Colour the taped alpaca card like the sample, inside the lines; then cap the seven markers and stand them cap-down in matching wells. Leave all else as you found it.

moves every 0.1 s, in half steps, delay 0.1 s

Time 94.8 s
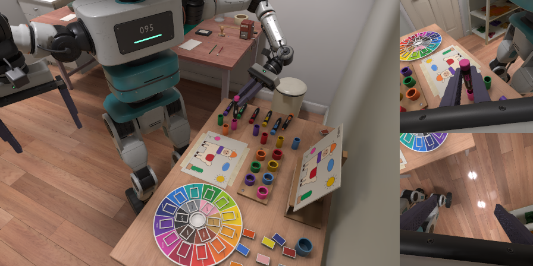C544 R406606356500600500419500441128e339549389 L532654447428551453446500584019e558586542

L500530500
L501526501501500499500
L501524501503500497500
L501532501
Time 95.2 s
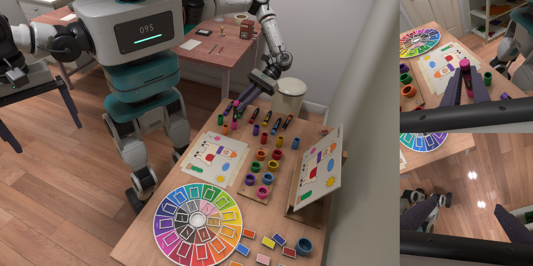C544 R406606356500600500419500441128e339549389 L532659447427550453446500584019e559588540

L504534502503500494500
L506532503504500493500
L506534503506498492500
L507538504506498489500
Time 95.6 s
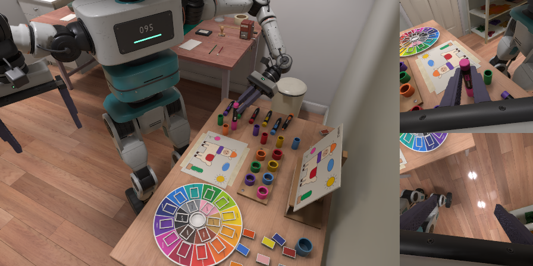C544 R406606357500600500419500441128e339549389 L532662447427550454446500584019e560589539

L507538504
hold
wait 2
L504524504504498493500
L504512504503498497500
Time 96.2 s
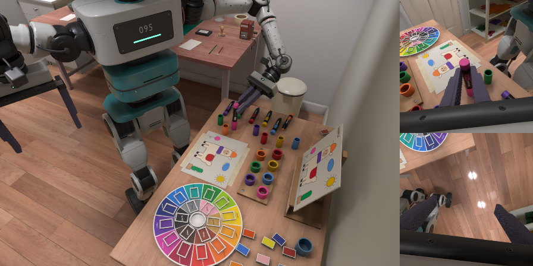C544 R405606357500600500419500441128e339549389 L532662447427550453446500584019e560589538

L503502503501500499500
L501490499501500499500
L503478483501496499500
L505472465500494500500e507490490
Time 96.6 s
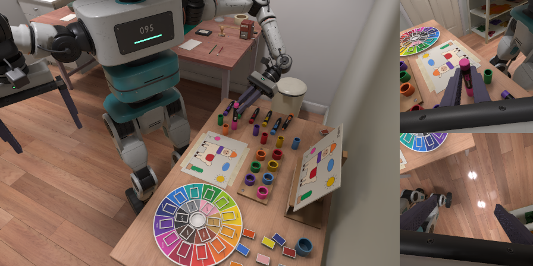C544 R406606356500600500419500441128e339549389 L533661447428551453445500584019e559588539

L509472437500490500500
L515470411500484500500
L519472403499482501500
L517476401499482501500
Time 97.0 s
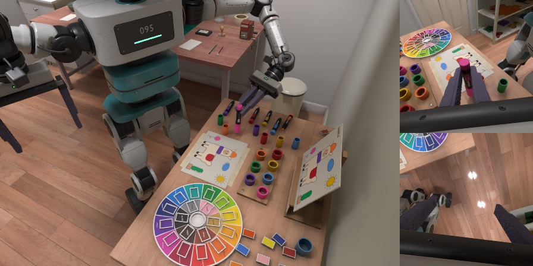C544 R406606356500600500419500441128e339549389 L535655434431551448439500580019e562588534

L516478400499482499500
L519480400499480499500
L520482399499480499500e513494438
L520484399500482500500
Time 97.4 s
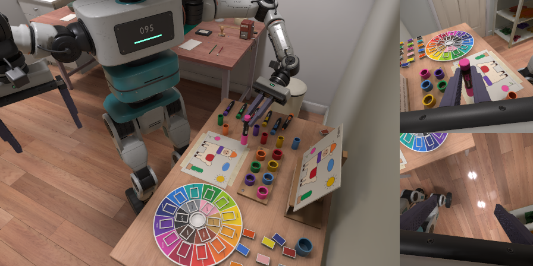C544 R406606356500600500419500441128e339549389 L539650412439550439429500571019e565589522

L519486397500480500500
L517490399499480499500
L519492400499480499500
L519494400500482500500
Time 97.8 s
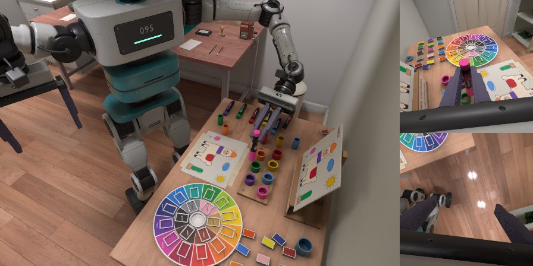C544 R406606356500600500419500441128e339549389 L543647389448550431420500560019e567589506

L517500401500482500500
L516508409499482499500
L512518434499486499500
L508524462500492500500
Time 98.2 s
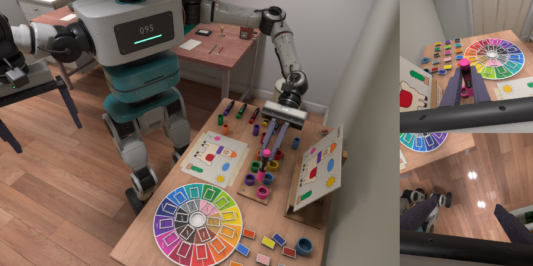C544 R406606356500600500419500441128e339549389 L546647368458550425413500549019e565590489

L506518483
hold
hold
hold
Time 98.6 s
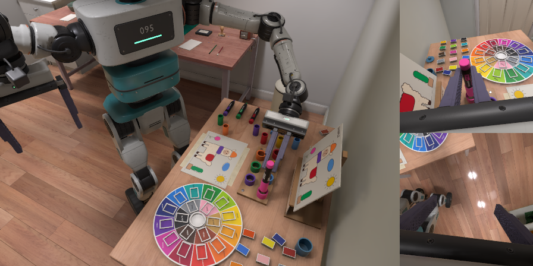C544 R406606356500600500419500441128e339549389 L548650362460550423411500546019e564592485

hold
hold
L501508501
L501514501
L500518500
